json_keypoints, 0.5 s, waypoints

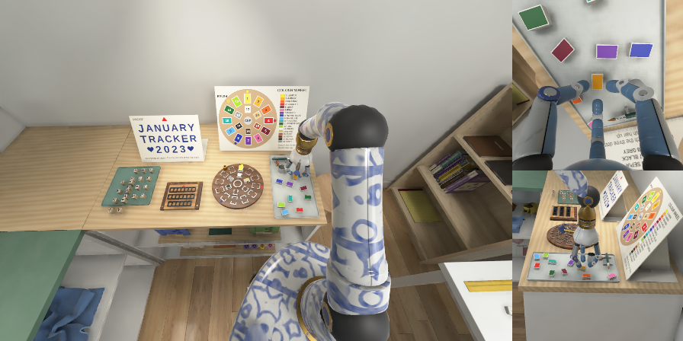R 519 197 40, 0 0 -100, 45 89 0, 29, tips 0 -23 147, 19 12 147, -19 11 146. Base. Camera 6 179 745, 52 22 -82, 39 -92 0
{"arm": {"points": [519.4, 197.6, 159.7, 507.8, 175.5, 39.8, 529.9, 219.2, 39.6], "thumb": [0.0, -22.7, 146.6], "index": [19.5, 11.7, 146.5], "middle": [-19.3, 11.0, 146.3]}, "base": [0.0, 0.0, 0.000]}

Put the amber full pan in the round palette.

{"arm": {"points": [518.3, 197.6, 142.5, 506.7, 175.4, 22.6, 529.1, 218.8, 22.4], "thumb": [0.0, -22.2, 145.8], "index": [19.5, 11.9, 146.5], "middle": [-18.8, 10.8, 146.3]}, "base": [0.1, 0.3, 0.000]}
